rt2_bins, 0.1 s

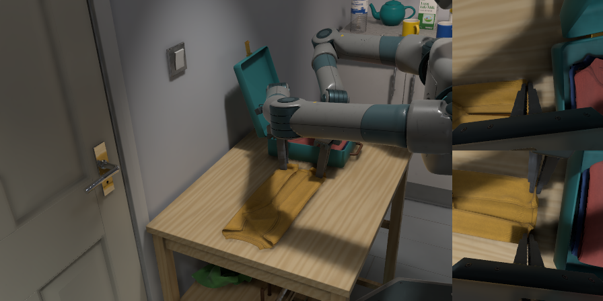R 412 -150 16, 15 8 -99, -26 -96 -11, 4. L 539 -185 16, -9 14 -99, -26 -96 -11, 5. Base. Camera 311 1248 858, 26 -85 -47, -96 -25 -7

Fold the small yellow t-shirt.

0 128 128 128 128 128 128 246 128 128 128 128 128 128 248 128 128 128
